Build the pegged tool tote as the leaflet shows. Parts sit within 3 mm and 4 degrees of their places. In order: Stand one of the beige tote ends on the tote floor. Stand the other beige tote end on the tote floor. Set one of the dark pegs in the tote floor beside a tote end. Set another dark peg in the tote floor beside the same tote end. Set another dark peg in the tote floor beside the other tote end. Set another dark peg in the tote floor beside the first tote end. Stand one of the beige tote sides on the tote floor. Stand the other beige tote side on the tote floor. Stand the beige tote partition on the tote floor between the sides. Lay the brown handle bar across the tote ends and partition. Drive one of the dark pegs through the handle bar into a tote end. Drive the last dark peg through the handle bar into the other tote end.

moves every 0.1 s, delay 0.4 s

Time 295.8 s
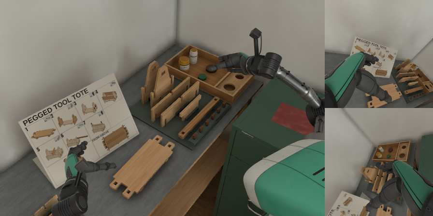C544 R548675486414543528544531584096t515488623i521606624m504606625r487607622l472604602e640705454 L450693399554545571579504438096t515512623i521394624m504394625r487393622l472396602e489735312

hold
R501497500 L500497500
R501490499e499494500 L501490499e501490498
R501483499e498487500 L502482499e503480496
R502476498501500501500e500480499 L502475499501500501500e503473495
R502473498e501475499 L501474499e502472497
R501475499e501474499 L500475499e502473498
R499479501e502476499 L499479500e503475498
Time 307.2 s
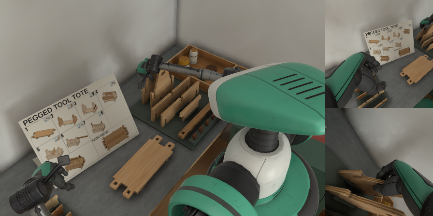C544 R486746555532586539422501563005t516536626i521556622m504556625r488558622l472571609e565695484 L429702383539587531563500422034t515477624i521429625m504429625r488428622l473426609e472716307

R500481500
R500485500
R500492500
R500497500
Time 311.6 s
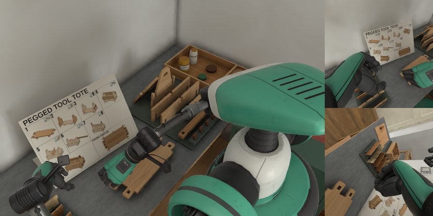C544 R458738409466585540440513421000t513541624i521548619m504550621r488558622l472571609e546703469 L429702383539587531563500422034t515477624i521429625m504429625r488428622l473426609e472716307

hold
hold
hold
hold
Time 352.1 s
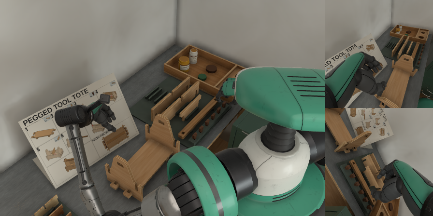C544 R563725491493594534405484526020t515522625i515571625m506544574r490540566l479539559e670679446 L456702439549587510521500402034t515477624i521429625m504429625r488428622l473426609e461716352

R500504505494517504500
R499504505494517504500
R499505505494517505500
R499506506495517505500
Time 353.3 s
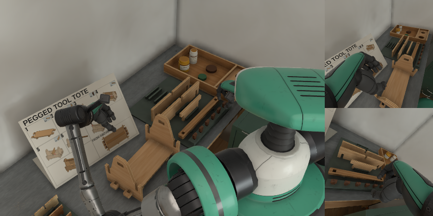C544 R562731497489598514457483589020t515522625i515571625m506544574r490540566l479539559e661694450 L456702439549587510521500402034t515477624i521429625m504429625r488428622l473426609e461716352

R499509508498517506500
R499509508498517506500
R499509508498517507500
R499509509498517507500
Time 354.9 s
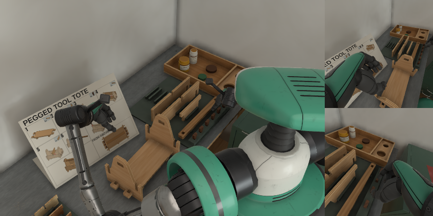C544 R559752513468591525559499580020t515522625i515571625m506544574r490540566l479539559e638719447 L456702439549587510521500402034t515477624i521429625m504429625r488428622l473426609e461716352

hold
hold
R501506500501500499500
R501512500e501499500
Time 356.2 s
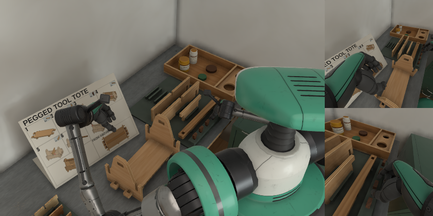C544 R560767514468591527562499578020t515522625i515571625m506544574r490540566l479539559e637722444 L456702439549587510521500402034t515477624i521429625m504429625r488428622l473426609e461716352

Rt500504500i500498500
Rt500507500i500492500
Ri500490500
Rt500506500i500495500
Rt500505500i500496500
Rt500504499i500495499
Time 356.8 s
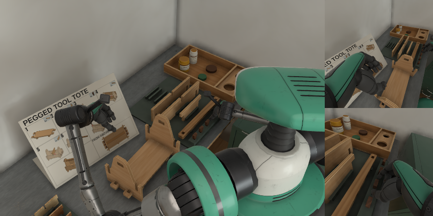C544 R560768514468591527562499578018t515524625i515570625m506544574r490540566l479539559e637722443 L456702439549587510521500402034t515477624i521429625m504429625r488428622l473426609e461715352

Rt501511496i502486495m500500497r500501498l500501498
Rt502519493i504479492r500500497l501500497
R500499500i503481493m500500497r500500497l501500497
R500494500t502521493i503481493m500500497r500500497l501501498
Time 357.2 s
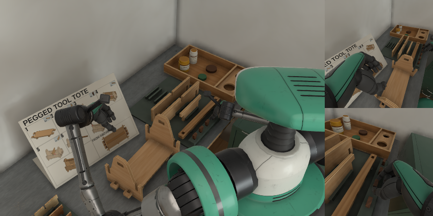C544 R560768514468591527562499578009t515530625i515564626m506544574r490540566l479539559e637722443 L456702439549587510521500402034t515477624i521429625m504429625r488428622l473426609e461715352

R500488500t502521492i503480492m500500497r500500497l500500498
R500483501m500500497r500500497l500500498
R500482500i504479492m500500497r500500497l500500498
R500484500
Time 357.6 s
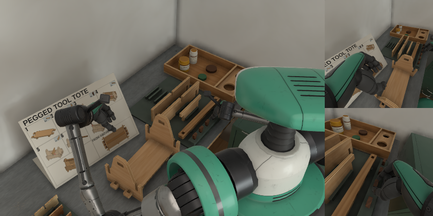C544 R560768514468591527562499578007t515530624i515561625m506544571r490540563l479539556e637722443 L456702439549587510521500402034t515477624i521429625m504429625r488428622l473426609e461716352

R500486500t502521493m500500497r500501498l500501498
R500492500
R500497500500499500500m500500497r500501498
hold
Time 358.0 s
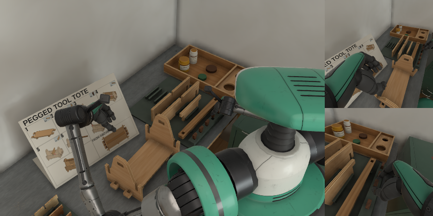C544 R560761514468591527562499578007t515531624i517561625m506544567r490540559l479540554e637721445 L456702439549587510521500402034t515477624i521429625m504429625r488428622l473426609e461715352

Rm500501498r499501499l500501499
R499499499
R495495498500495500500
R490491497500490500500t504521493r500502499e505494506
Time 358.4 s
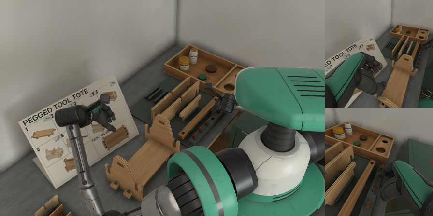C544 R560758514468591527562499579007t515531624i517562625m506544564r490541557l478541552e637720445 L456702439549587510521500402034t515477624i521429625m504429625r488428622l473426609e461715352

R486488495500486500500
R483488493499483500500
R480490492499481500500
R478493491500481500500
R477496491500482500500
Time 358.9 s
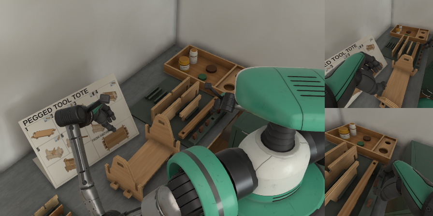C544 R557756513466591525556499583007t515531624i517562625m506545563r490542556l478542551e638719446 L456702439549587510521500402034t515477624i521429625m504429625r488428622l473426609e461716352

R476497491499482500500
R476499491499481500500
R476500491500481501500
R475499491500481501500e494495507
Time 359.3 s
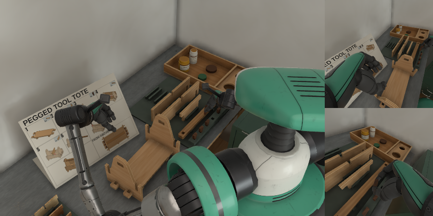C544 R548752510461591514532499595008t516531624i517562625m506545563r490543556l478542551e639717448 L456702439549587510521500402034t515477624i521429625m504429625r488428622l473426609e460716352

R475499491500482500500e492494508
R475499491500482500500
R475500491499482500500
R476499491499482501500
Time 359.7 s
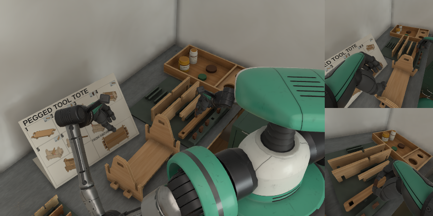C544 R538751505459591502504500600008t516531624i517562625m506545563r490543556l478542551e637716450 L456702439549587510521500402034t515477624i521429625m504429625r488428622l473426609e460716352

R475499491499481501500
R475499491500481500500
R475499491500482500500
R475499491500482501500
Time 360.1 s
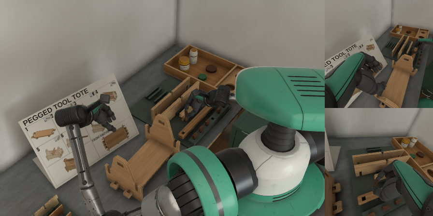C544 R526751501461591490476501597008t516531624i517562625m506545563r490543556l478542551e633714454 L456702439549587510521500402034t515477624i521429625m504429625r488428622l473426609e461715352

R475500491500482501500
R475500491500482500500t504521493
R474502490499482500500
R476508489499484500500
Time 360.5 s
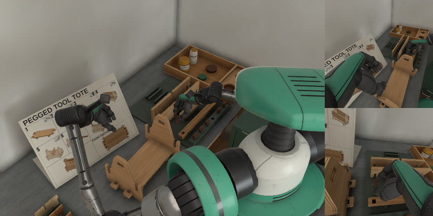C544 R515751497465591478450502587008t516531624i517562625m506545563r490543556l478542551e625712457 L456702439549587510521500402034t515477624i521429625m504429625r488428622l473426609e461715352

R479514489500487500500
R486517491501492500500
R492516494
R497510496
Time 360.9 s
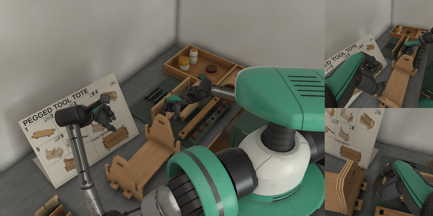C544 R504752492472591468428502569008t517531624i517562625m506545563r490543556l478542551e615710460 L456702439549587510521500402034t515477624i521429625m504429625r488428622l473426609e461715352

hold
R501500500
hold
hold
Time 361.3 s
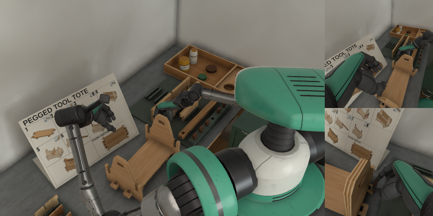C544 R498759489477591465420503559008t518531624i517562625m506545563r490543556l478542551e607711459 L456702439549587510521500402034t515477624i521429625m504429625r488428622l473426609e461715352

hold
R500501499496499503500
R499502499493499505500
R498503498492500505500
R497503497493500505500
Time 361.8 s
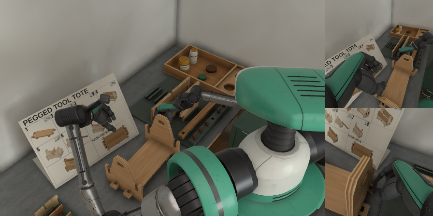C544 R498759488477591465420502560008t518531624i517562625m506545563r490543556l478542551e607712459 L456702439549587510521500402034t515477624i521429625m504429625r488428622l473426609e461715352

R498505497
R498506497
R499507497502500499500
R499506498503500498500
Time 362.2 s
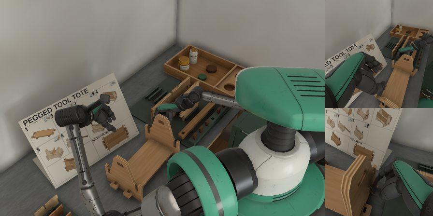C544 R497760487472586458419503559008t518531624i517562625m506545563r490543556l478542551e607713458 L456702439549587510521500402034t515477624i521429625m504429625r488428622l473426609e461715352

R499503499
R500501500
hold
hold
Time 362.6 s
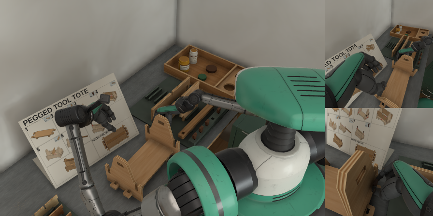C544 R496763486470585456419502559008t518531624i517562625m506545563r490543556l478542551e606714456 L456702439549587510521500402034t515477624i521429625m504429625r488428622l473426609e461715352

R499502499503500498500
R499505498505500496500
R499507498505499497500
R500509499503500498500
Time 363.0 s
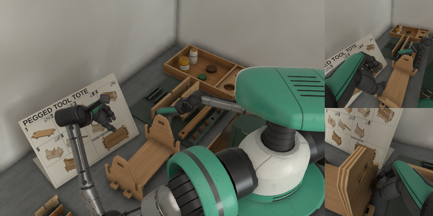C544 R496764486471586457419502559008t518531624i517562625m506545563r490543556l478542551e606714456 L456702439549587510521500402034t515477624i521429625m504429625r488428622l473426609e461715352

R500509499
R499507498e499499501
hold
hold
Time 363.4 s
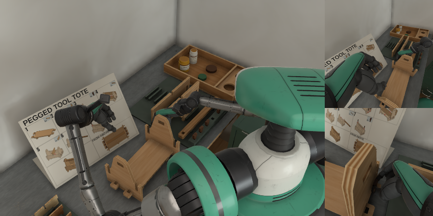C544 R496766486475589462419502558008t518531624i517562625m506545563r490543556l478542551e605714456 L456702439549587510521500402034t515477624i521429625m504429625r488428622l473426609e461715352

hold
Rt501510497i500489496
Rt501500500i500499500
Rt500499500i500501500
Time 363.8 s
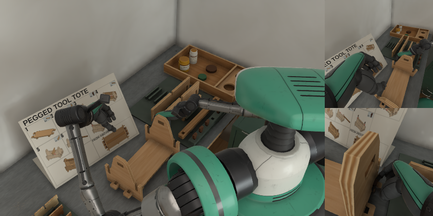C544 R495769486476590463419502559008t518531624i517562625m506545563r490543556l478542551e604714456 L456702439549587510521500402034t515477624i521429625m504429625r488428622l473426609e461716352

Rt500499500i501501500
Rt500498500i500502500
Rt500498500i500502500
Rt499493500i499507500m500499504r500498504l500499503
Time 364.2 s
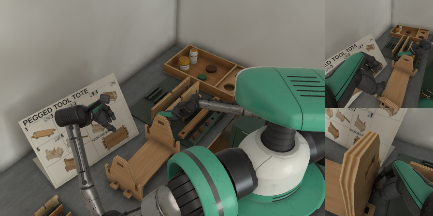C544 R495769486476590463419502559010t517529624i517563626m506545563r490543556l478542551e604714456 L456702439549587510521500402034t515477624i521429625m504429625r488428622l473426609e461716352

Rt499494500m500499506
Rt499496500i499504500m500500506r500498507l501498506
Rt499499500m500500506r500500504
R501496501i499501500m500500505r500500504l500500503
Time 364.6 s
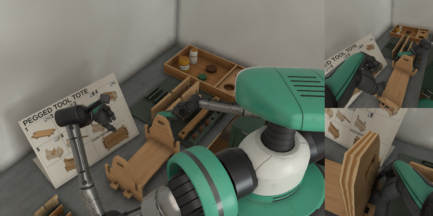C544 R495769485476590463419502559013t517527624i517565626m506545563r490543556l478542551e604714456 L456702439549587510521500402034t515477624i521429625m504429625r488428622l473426609e461716352

R503489504m500499504l500500502
R506481508m500500502r500500502
R508475511
R513474514501503500500m500500501r500499501l501500501
